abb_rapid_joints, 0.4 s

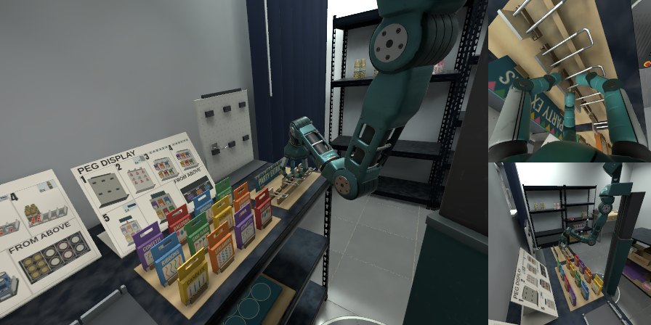R joints -1 10 112 -16 -80 -150, 504 -10 41, 13 7 -99, -87 49 -7, 30, tips 0 -24 153, 18 10 151, -22 13 152. Torso joints 673. Base. Camera -236 462 462, 88 -31 -37, -37 -92 -11
MoveAbsJ [-1.4,10.0,112.3,-16.3,-80.4,-150.0], vmax, fine, tool0;
g_MoveTo 30.1;
Set_thumb [0.0,-24.3,152.6];
Set_index [17.9,10.3,151.4];
Set_middle [-21.7,12.5,152.2];
Set_torso [673.1];
Set_base [0.0,0.0,0.0];

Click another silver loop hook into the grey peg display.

MoveAbsJ [-1.4,10.6,113.7,-16.3,-82.5,-150.7], vmax, fine, tool0;
g_MoveTo 10.2;
Set_thumb [0.0,-14.8,149.5];
Set_index [12.0,6.4,148.2];
Set_middle [-12.8,6.6,149.2];
